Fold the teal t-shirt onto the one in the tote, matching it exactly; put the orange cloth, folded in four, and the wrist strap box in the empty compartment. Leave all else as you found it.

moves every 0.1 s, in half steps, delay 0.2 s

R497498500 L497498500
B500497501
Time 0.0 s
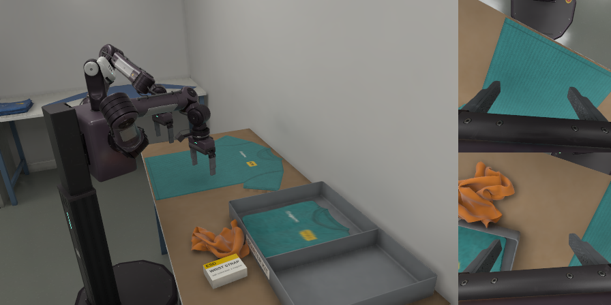C524 R466661570500600500438500578110e410584520 L416659649500600500438500578110e356569696

B499490502
B498480503
B497471505
B496462507
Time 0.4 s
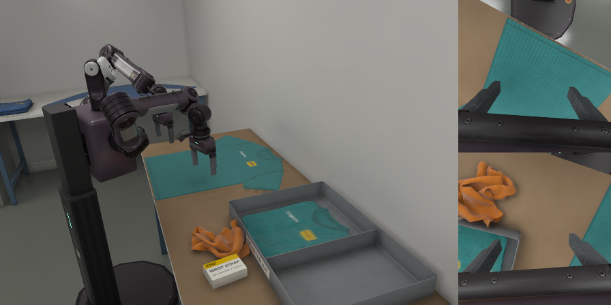C524 R467661569500600500438500578110e411584519 L417658648500600500438500578110e357569694

B495455508
B495450509
B495447510
B495445510
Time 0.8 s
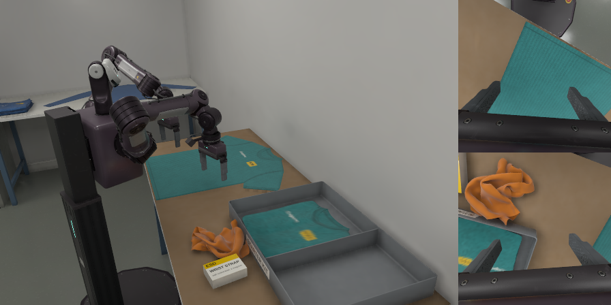C524 R478661556500600500436500577110e421584506 L426658633500600500436500577110e364569681

L497500502 B495445510
B495447510
B495450509
B496455508
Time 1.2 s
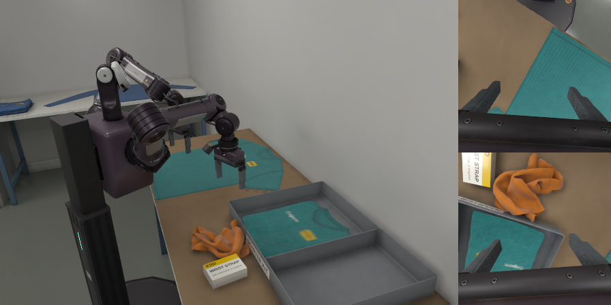C524 R493661539500600500433500575110e438583488 L439659615500600500434500575110e375569661

B496463507
B497471506
B498480504
B499489502
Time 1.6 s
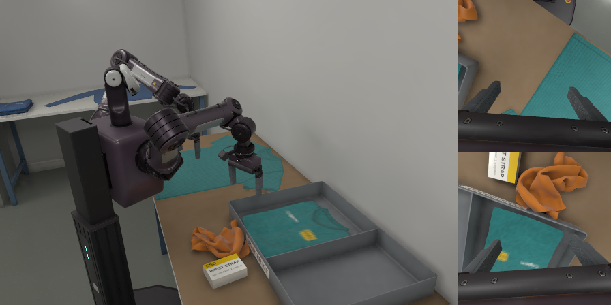C524 R505661527500600500432500573110e452583474 L450659601499600500432499573110e384569645

hold
hold
hold
hold
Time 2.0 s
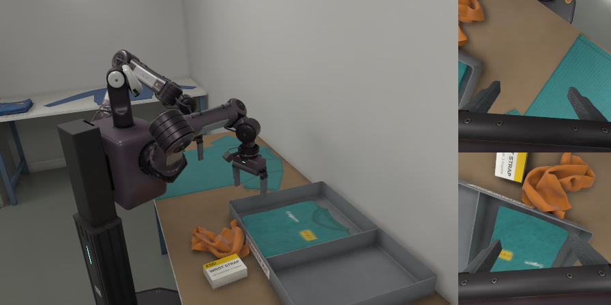C524 R507661525500600500431500573110e456583470 L451659599500600500431500573110e387569640

hold
hold
hold
hold
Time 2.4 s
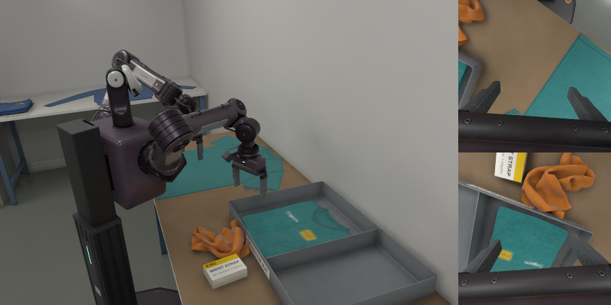C524 R507661525500600500431500573110e456584470 L451659599500600500431500573110e387569640

hold
B500500505
B501500515
B502499526
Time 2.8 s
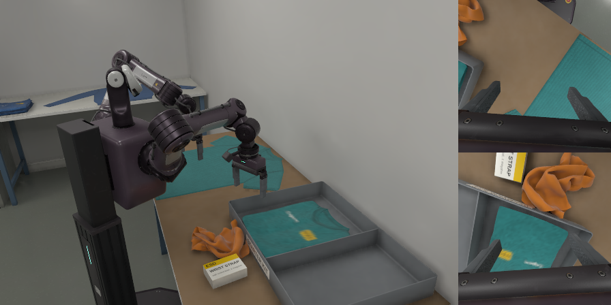C524 R507661525500600500431500573110e456583470 L451659599500600500431500573110e387569640

B503499536
B504499546
B505499554
B505499561
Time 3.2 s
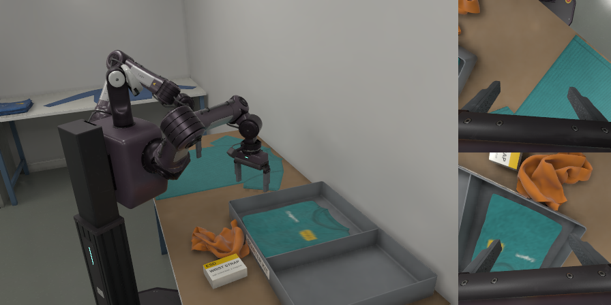C524 R511661536500600500425500566110e463583475 L448659605500600500425500566110e382569640

B505499567
B505499572
B506499576
B506499577
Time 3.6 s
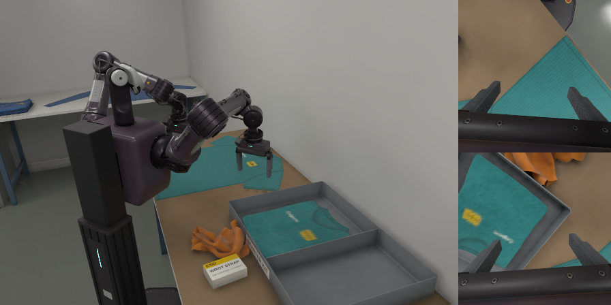C524 R514661561500600500414500550110e478583491 L439659617500600500414500550110e368569639

B506499578
B506499577
B506499574
B506499569
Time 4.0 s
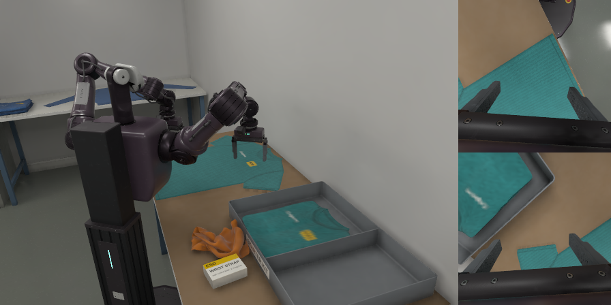C524 R510661593500600500404500528110e492583516 L425659628500600500404500528110e350569633

B505499564
B505499558
B504499550
B503499542
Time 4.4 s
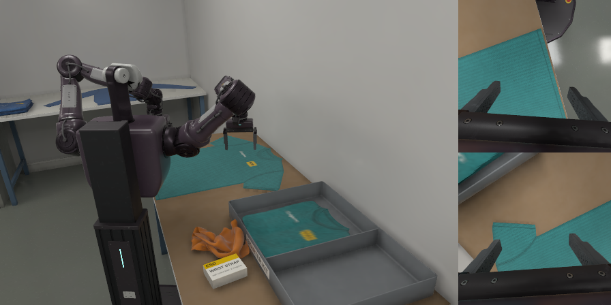C524 R502661618500600500400500508110e500583540 L410659636500600500400500508110e336569624

B502499532
B502500521
B501500511
hold
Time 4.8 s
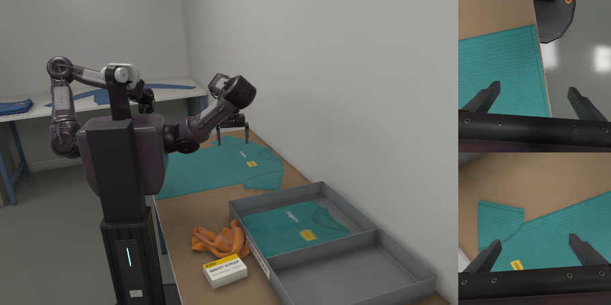C524 R495661632500600500400500496110e502583556 L402659638500600500400500496110e329569617

hold
hold
R501498502502504499500 L499500498500496500500
R504498505502506499500 L499500498500490500500
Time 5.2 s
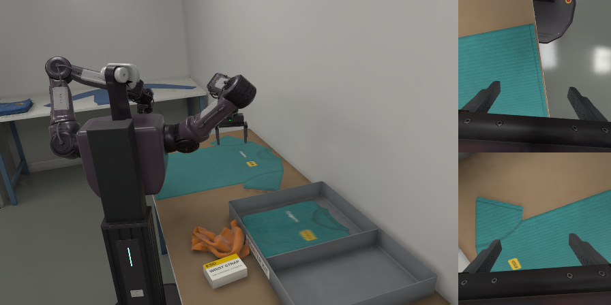C524 R494661633500600500400500495110e502583558 L401659638500600500400500495110e328569616

R509500508502510499500 L499500498500486500500
R513500510503514498500 L500500497500482500500
R517500515502518496500 L503502498500478500500
R521502517504520495500 L503504498502474499500
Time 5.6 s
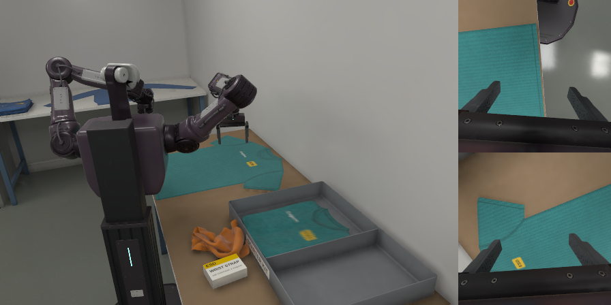C524 R496661635501600501400501501110e503584559 L401659639500600500401500486110e328569617

R522502518505522496500 L502506499502472499500
R522504518505522496500 L500508497500472500500
R522504518504520495500 L502510496500474500500
R523506520504520495500 L503510498500474500500
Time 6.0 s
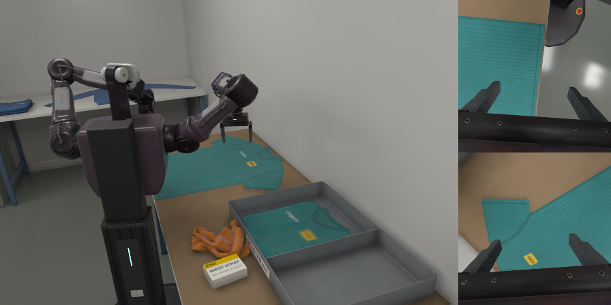C524 R501662639504600503401503517110e504584562 L402660639500600500406500467110e329570619

R524506522505522496500 L500512497500472500500
R523508520505522496500 L500512497500472500500
R523508520504522495500 L502514496500472500500
R524508522504522495500 L502514496500472500500
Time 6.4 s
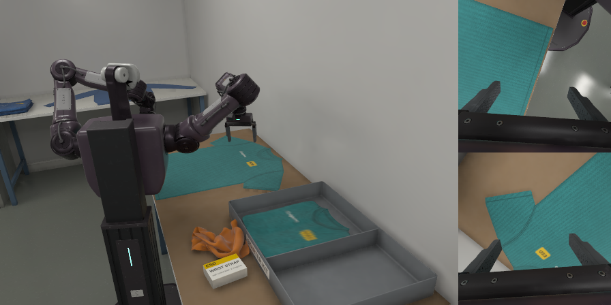C524 R506664644508600505406506533110e506584566 L403663639500600500415500448110e330572622

R524510522505520496500 L500516497502474499500
R527510522505520496500 L500518497502474499500
R527510522504522495500 L502518496500472500500
R526512520504522495500 L502518496500472500500
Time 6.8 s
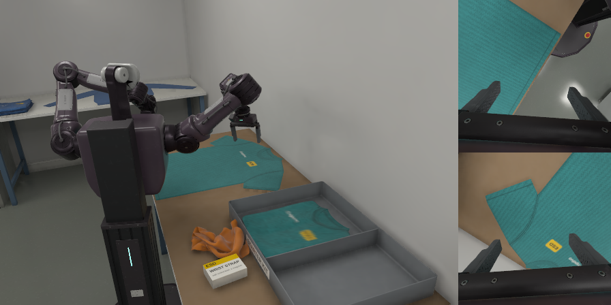C524 R512666649511599506413507548110e508585571 L404666638500600500428500431110e331575625

R527512522505520496500 L500518497500474500500
R527512522505520496500 L499518496500474500500
R527514522504522495500e503502530 L499520496502472499500
R527514522505522494496e502502532 L499520496502472499496
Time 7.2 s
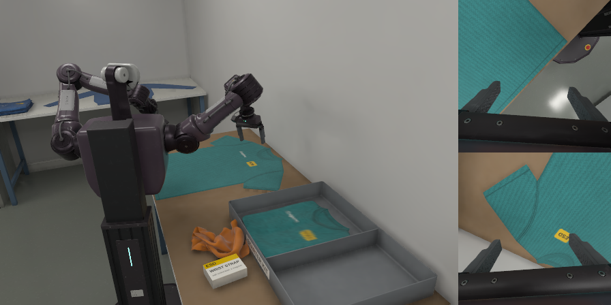C524 R519669655515599506422508562110e509586576 L404671638499600500444499417110e332578628

R528514523506520495500 L499522496499472498500
R528516523506518495487 L499522496500474500487
R528522523506518495500 L499526496500474500500
R531526524506516495478 L499528496500472500478
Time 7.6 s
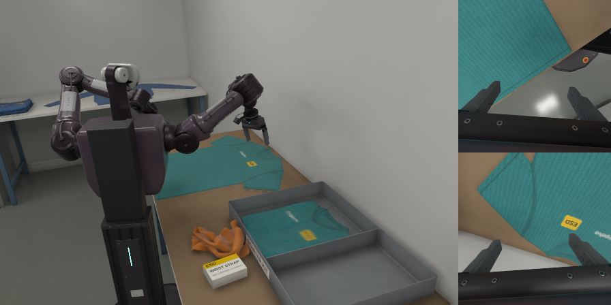C524 R525673660520598507433508574110e510587582 L405676638500600500463500407110e332581632

R531530527508516494500 L499532496500472500500
R531534527508516494491 L498536494500474500491
R532540525508516494500 L498540494502474499500
R532544525508516494491 L499542496502472499491e514522517
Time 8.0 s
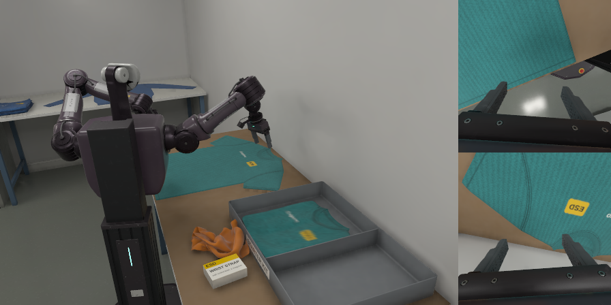C524 R533680667525597508444507583081e513591588 L405683637500600500483500401081e334585635

R534548527508516494500 L499544496500472500500e516522518
R535550529509516495491 L499546496500472500491e516528518
R534552527508516497500 L501548494500474500500
R532552528506516495494 L499548496500474500494
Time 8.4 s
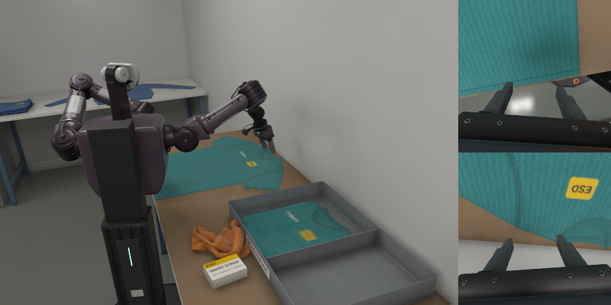C524 R541690673530595510455505589063e515596596 L405692636500600500505500400063e337590639

R528546526508514494500 L499544496502476499500
R524540522506512495497e508540527 L498538494502480499497
R518528514505508496500e510542520 L498528494500484500500
R513520507503506498500e505530514 L499518496500490500500
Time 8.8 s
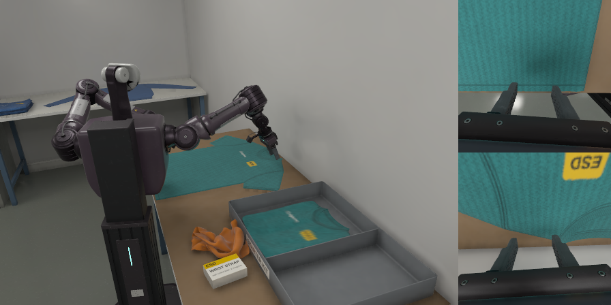C524 R548702680534593511466501594052e516603604 L405703636500600500524500403052e340597643

R505508504 L499508496
L498502497
R498496497
hold
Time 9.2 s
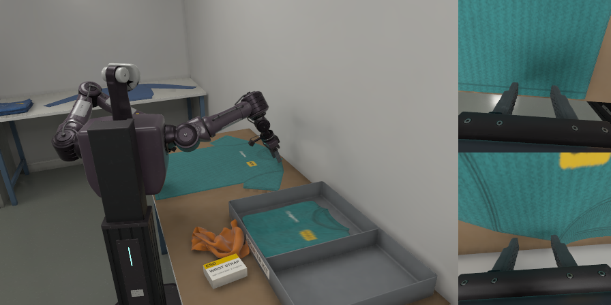C524 R551706682536593511470500595052e517610607 L405707635500600500530500405052e341601645

L499498498500498500500
hold
hold
hold
